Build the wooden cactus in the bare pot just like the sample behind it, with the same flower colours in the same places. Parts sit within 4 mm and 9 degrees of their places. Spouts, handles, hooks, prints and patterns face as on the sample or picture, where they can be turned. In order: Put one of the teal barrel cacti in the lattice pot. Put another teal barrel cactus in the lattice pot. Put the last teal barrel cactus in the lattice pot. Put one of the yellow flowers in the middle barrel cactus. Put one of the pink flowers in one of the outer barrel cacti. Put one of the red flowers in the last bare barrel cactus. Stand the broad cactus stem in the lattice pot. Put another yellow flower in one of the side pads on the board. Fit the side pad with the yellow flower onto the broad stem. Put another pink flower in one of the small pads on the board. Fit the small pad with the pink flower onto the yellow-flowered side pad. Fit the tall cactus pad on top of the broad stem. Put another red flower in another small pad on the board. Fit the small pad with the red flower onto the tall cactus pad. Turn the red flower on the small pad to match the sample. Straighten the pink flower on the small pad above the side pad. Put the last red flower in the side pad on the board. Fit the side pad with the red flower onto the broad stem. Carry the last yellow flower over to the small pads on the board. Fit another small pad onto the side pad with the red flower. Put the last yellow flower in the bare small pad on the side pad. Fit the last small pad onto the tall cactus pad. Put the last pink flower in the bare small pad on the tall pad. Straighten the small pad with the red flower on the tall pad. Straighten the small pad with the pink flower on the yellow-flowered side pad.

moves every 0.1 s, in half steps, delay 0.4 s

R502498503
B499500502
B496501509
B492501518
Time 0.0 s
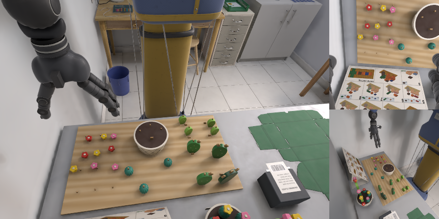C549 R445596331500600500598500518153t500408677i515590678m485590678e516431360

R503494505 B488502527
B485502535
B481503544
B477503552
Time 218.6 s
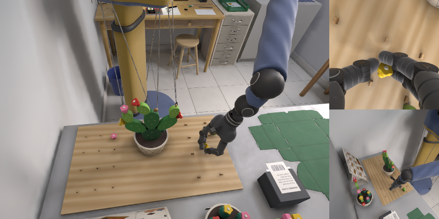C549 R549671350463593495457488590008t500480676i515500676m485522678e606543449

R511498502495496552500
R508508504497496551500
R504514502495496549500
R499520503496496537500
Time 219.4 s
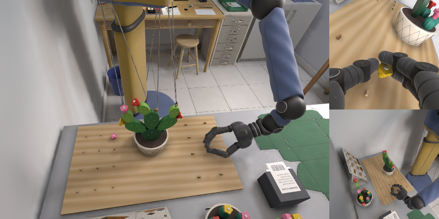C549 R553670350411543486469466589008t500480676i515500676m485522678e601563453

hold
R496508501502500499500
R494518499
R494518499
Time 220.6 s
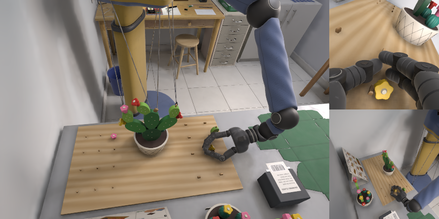C549 R552677349409538485471464589000t500486674i515500675m485513676e596568446

Ri500523501m500515501
hold
Rt500496500
Rt500496501
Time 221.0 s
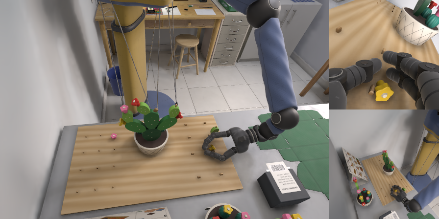C549 R552677349409538485471464589004t500485676i515507677m485514677e596568446

hold
hold
R516490506t500496501
R535482508499500496500
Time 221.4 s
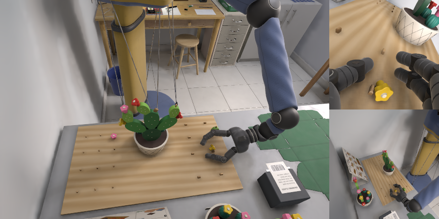C549 R552677349409538485471464589036t500471676i515529678m485529678e596568446

R535480508498502480500
R521482510498506462500t500501500
R516478509497506453500
R515478507496508449500
R512478506496508449500
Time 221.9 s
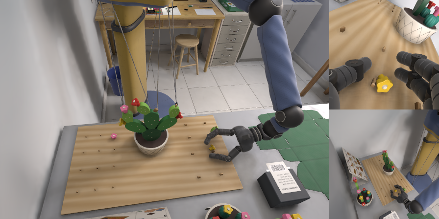C549 R556675350409539485470465589040t500468677i515530678m485529678e597566446

R508476504497508451500
R504474509497510451500
R500472510499510450500
R498472511502510450500
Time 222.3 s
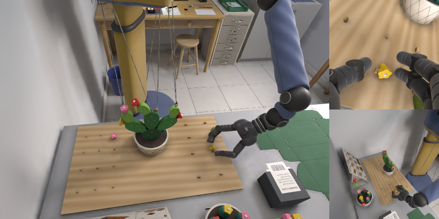C549 R561672351428568488465479591039t500468677i515530678m485529678e605555456

R497474509503512452500
R496480508503512452500e497440436
R495492506504512453500
R493506505504510463500
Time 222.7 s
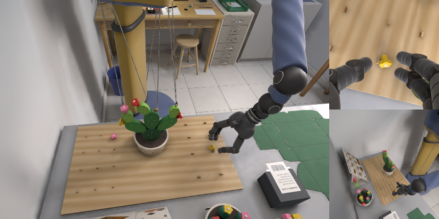C549 R563669353452587490466491594039t500469677i515530678m485529678e609542460

R495516503503506476500
R497514502
hold
hold
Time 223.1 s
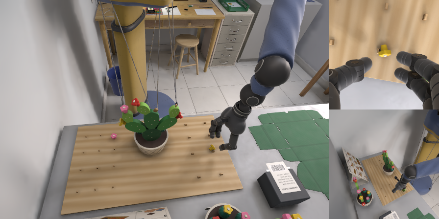C549 R563666354488599495473501596039t500469677i515530678m485529678e610530450

R498496504
R497500502t500501500i500499500m500499500
R494512502
R494524502
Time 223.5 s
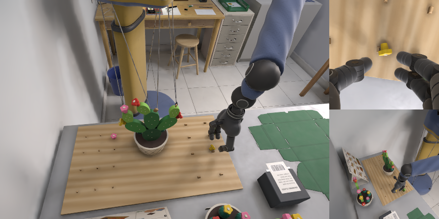C549 R563669355495600496475502597039t500469677i515530678m485529678e608529444

R494530502
R496528501
R495518503
R495510503
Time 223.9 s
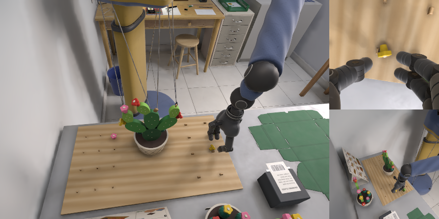C549 R563670355495600496475502597038t500469677i515529678m485529678e608530444

hold
hold
hold
hold
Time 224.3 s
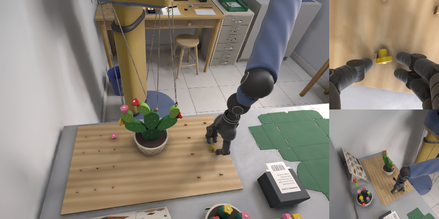C549 R562677354494600497475502597037t500469677i515529678m485528678e607535443

Rt500505500i500496500m500495500
Rt500506500i500495500
Rt500506500i500495500m500494500
Rt500506500i500495500m500494500
Rt500501500i500495500m500494500
Ri500495500m500494500
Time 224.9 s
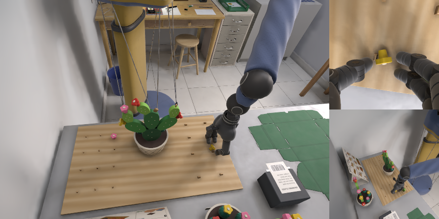C549 R561677354495600496475502597035t500471677i515528678m485527678e607535443

Ri500499500m500494500
Rm500494500
Ri500501500m500494500
Rm500494500
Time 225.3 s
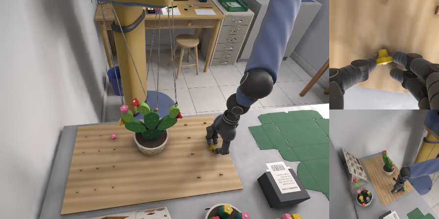C549 R562677354495600496475502597023t500476677i515522678m485520678e607535443

Rm500494500
Rt500503499i500498499m500499499
Rt500506498i500496499m500498498
hold
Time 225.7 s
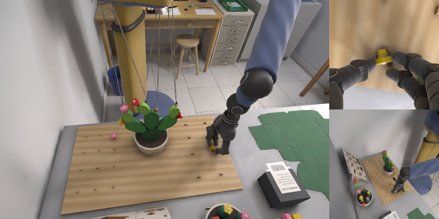C549 R562677354495600496475502597020t500475677i515521678m485513678e607535443

Ri500496499
hold
hold
R499480503501494502500i500495499
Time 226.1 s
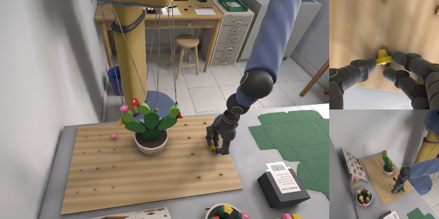C549 R562677354495600496475502597016t500476677i515521678m485509677e607535443

R498466501502486506500
R500464500504472512500t500503499
R499474498508458519500
R495482493510450522500i500495498
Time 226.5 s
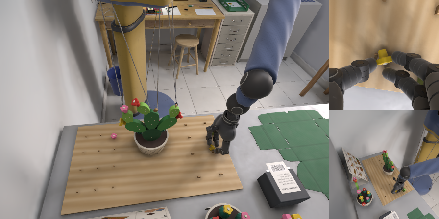C549 R561677354494600496474502597015t500478676i515521678m485508677e607535443

R493488490512448521500t500504499m500499500
R492492488515450521500t500505499i500494498
R493494486516450520500t500506498i500493498m500498499
R491494487518450522500t500507498m500498499
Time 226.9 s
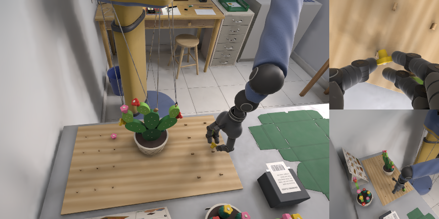C549 R561671354487599498456496590014t500478676i515521678m485508677e608535447

R490496485519452521500i500492497m500497499
R491496487521454520500
R490496485523454518500t500507498i500490497
R491498487525454519500
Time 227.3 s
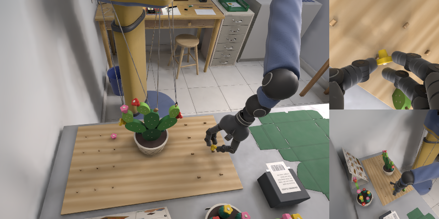C549 R559670351470595501425476562013t500478676i515521678m485507676e607543449

R490498485528454519500e482516464
R490498485530456518500e484502455
R491496484530458518500e482506457
R491496487531458517500e482504457
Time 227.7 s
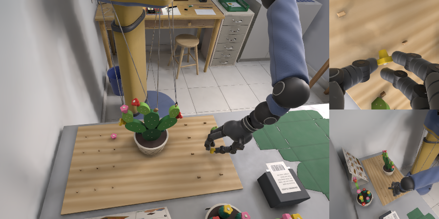C549 R557669347456590502414457528011t500479676i515521678m485504675e604551448

R490496485534458518500e481496448
R490496485534460518500e480496446
R491498487537462518500e473502443
R490496485537464518500e471506440
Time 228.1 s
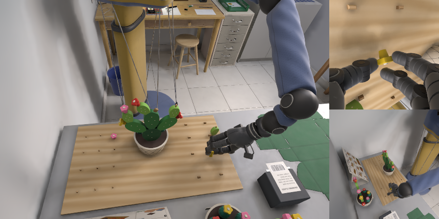C549 R555669343442581505419443489011t500479676i515521678m485504675e601553442

R488496486539466517500e467506438
R488498486540466516500e465504429
R490500485542468515500e458500425
R491506487543470516500e449502419
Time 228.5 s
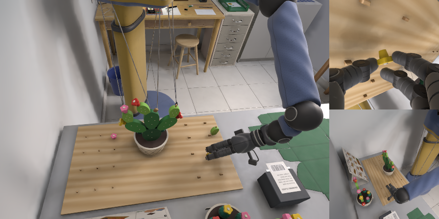C549 R553669340430571507435441451011t500479676i515521678m485504675e598553433

R492510491543472516500e440512417
R494518495532478512500e446520426
R494522499522488507500e451514444
R496512505t500505498e465508461
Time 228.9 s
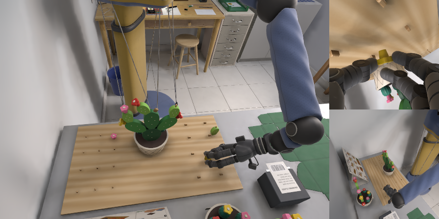C549 R551669336420560508458454422011t500479676i515521678m485504675e592553422

R498500504503498501500t500502499i500492497m500503501e478506476
Rt500501500i500493498
hold
R496498505t500503499i500494498
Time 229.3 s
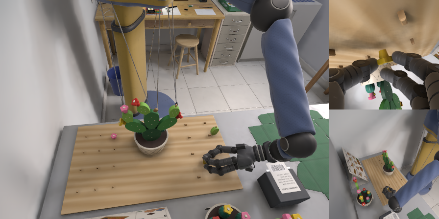C549 R550673335415551509472470409011t500479676i515521678m485504675e584555411

R496506505498500501500i500495499
R498512504497502502500
R498508504
R498504504
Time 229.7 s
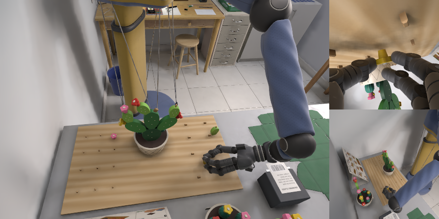C549 R551673335414551509473471408014t500477677i515520678m485507676e583555410

hold
hold
hold
hold
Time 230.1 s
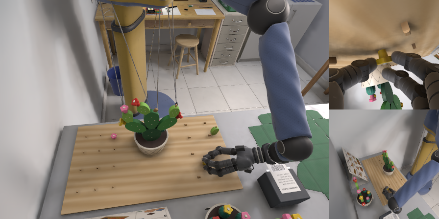C549 R551676335414550509473469409014t500478677i515521678m485507676e581557408

R495496503501500502500
hold
R495496506
hold
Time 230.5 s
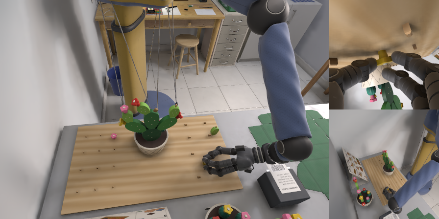C549 R551676335414550509473469409014t500478677i515521678m485507676e581557408

hold
hold
Rt500502499i500497499
Rt500501500i500499500
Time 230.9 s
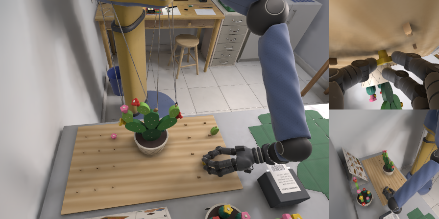C549 R551676335414550509473469409014t500478677i515521678m485507676e580557407

Rt500499500i500502500m500502500
Rt500497500i500503500m500503500
Rt500496500i500504500m500505500
Rt500492500i500507500m500513501
Rt500496500i500504500m500517502
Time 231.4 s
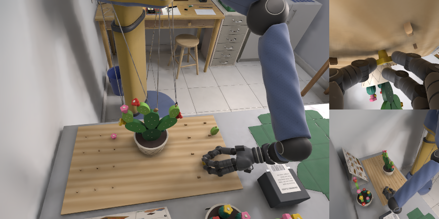C549 R551676335414550509473469409014t500477677i515521678m485507676e581557407

hold
Rm500508501
Rm500504500
hold
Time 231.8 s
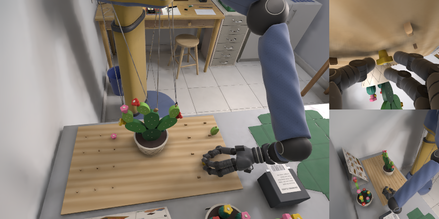C549 R551676335414550509473469409024t500473677i515526679m485513676e581557407

hold
R508478504
R518460505499500498500
R516462506490506485500
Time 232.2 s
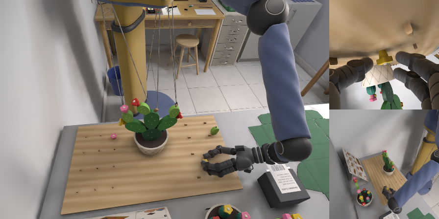C549 R551676335414550509473469409035t500470677i515528679m485527678e581557407

R507472507481512472500e554464553
R503474505475516464500e558454559
R506472501473520458500
R502474499473522458500
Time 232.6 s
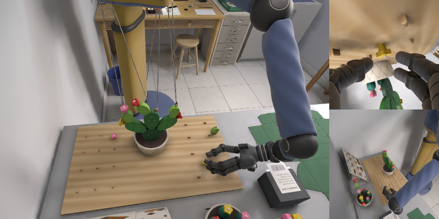C549 R553672335415551509472469409035t500470677i515528679m485527678e583554408

R494478499475522457500
R486484500478524457500
R478486500479526456500
R477490502482528457500
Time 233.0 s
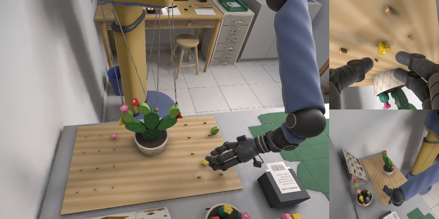C549 R555668336433574508451464421035t500471677i515528679m485527678e596543423

R473494504484528455500
R478500503486528456500e477452443
R482506503489530456500e469458434
R488514504494526463500
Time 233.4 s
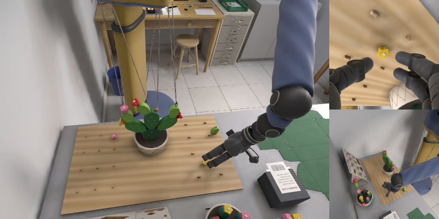C549 R552666335461592505427472437035t500471677i515528679m485527678e601531427

R492522503497516475500
R497516502498508487500
hold
hold
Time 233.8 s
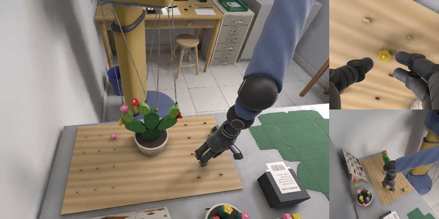C549 R549667335492600501410493457035t500471677i515528679m485527678e598520418

hold
hold
hold
R500498500
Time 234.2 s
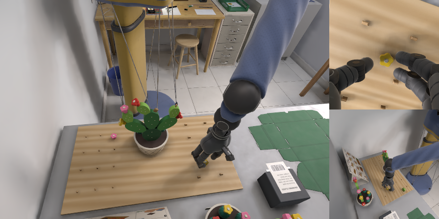C549 R549671336501600500408501462035t500471677i515528679m485527678e594520412

hold
hold
R497508502500494500500t500502500i500497499m500499500
R495522503500488500500t500502499
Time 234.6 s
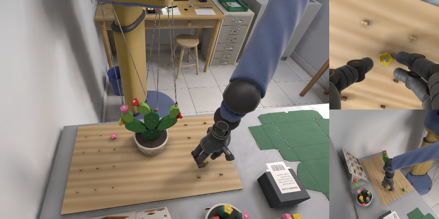C549 R549671336501600500408501462035t500471677i515528679m485527678e594520412

R496526505500490500500t500505499i500495499m500497500
R499518503t500501500i500499500m500499500
R499508503t500503499i500498499m500498499
Rt500501500i500499500m500498500
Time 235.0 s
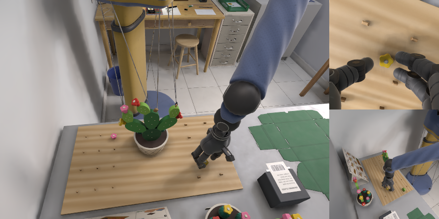C549 R549672335500600500409500459033t500471677i515527678m485527678e594521412

Rt500502500
Rt500504499i500497499m500496499
Rt500500501i500500501m500499501
Rt500501500i500499500m500499500
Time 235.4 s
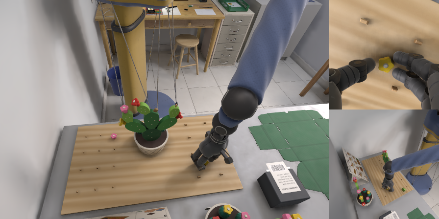C549 R549676335500600501410501456027t500475676i515524677m485525677e593525412

Rt500498501i500502501m500501501
R501496502i500501500
hold
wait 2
Rt500505500i500495500m500494500
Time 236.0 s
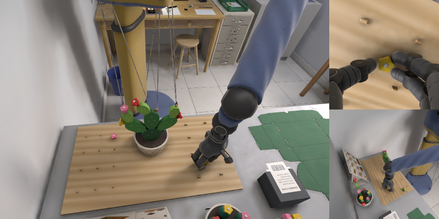C549 R549676336500600501410501456025t500476676i515523678m485523678e593525412

hold
Rt500505500m500494500
Rt500505500i500495500m500494500
Rt500500499i500495500m500499499
Rt500504498i500497499m500496498
Rt500513495i500492497m500490496
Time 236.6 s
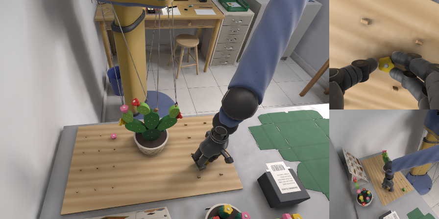C549 R549676335500600500410501456019t500479677i515520678m485519678e594525412

Rt500520492i500488495m500485495
Rt500515494i500490496m500488496
hold
hold
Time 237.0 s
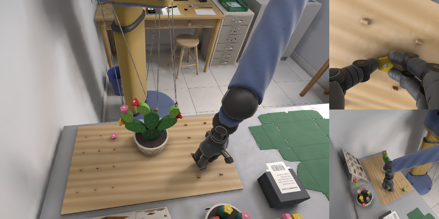C549 R549676335500600500410501456017t500479677i515518679m485518679e594525412

R496468505500506500500
R492440506499512503500e504458499
R482420513501524504500t500515494i500489495m500488495e505438497
R472416519499534506500t500517493i500487494m500486494e506434501
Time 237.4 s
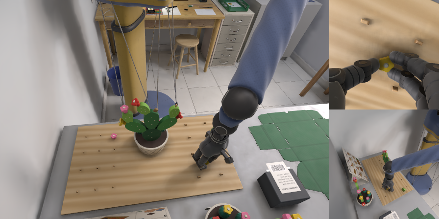C549 R549676335500600501410501456013t500482676i515518678m485517678e594525412

R465416524499538506500i500486494m500485494
R464412522499538506500t500520491i500485494m500484493
R464418522499538506500
R467414523497538507500e501432509
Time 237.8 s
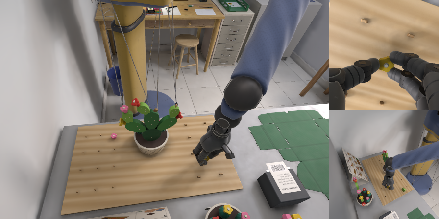C549 R547666337499600501406499465013t500482676i515518678m485517678e595516413

R467414523498538508500m500484494
R467412523498540508500
R466412521497540507500
R467414523497538507500
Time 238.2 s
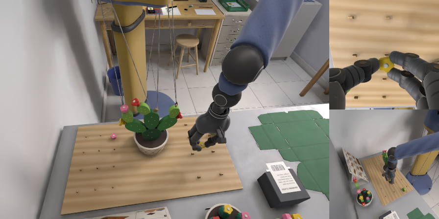C549 R540649341496600500400496493013t500482676i515517677m485516678e597501415

R467414523497538507500e496438515
R465416524496538508500e491436516
R462418526495538506500e493440517
R459420529495538506500
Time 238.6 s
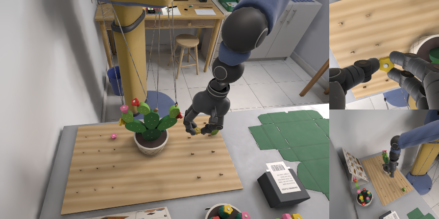C549 R533631346491600500403491521013t500482676i515517677m485516678e597486419

R451430531495538506500
R445448533495534506500
R455486526496526505500
R473518514499514503500
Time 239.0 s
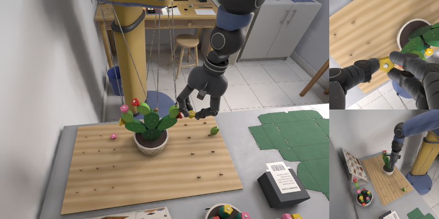C549 R526614351487599500413489548013t500482676i515517677m485516678e596471424

R489522505
R497508502501502502500
hold
hold
